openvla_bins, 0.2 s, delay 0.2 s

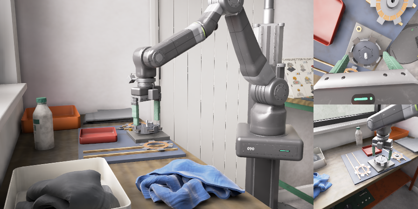R -36 55 1133, 1 99 16, 67 -13 73, 97. Camera 312, -1 -99 -16

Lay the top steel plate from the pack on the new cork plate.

128 132 129 128 128 128 224
